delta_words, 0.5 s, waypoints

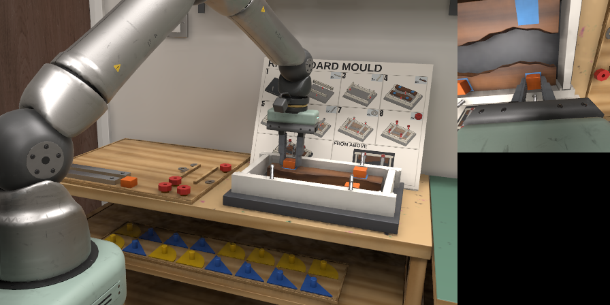R 151 311 1054, 0 100 0, -93 0 38, 27. Base. Camera 375, 0 27 96, 100 -2 0

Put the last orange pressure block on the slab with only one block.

R left 2 up 10 tipaway 0 open 15 B500500500
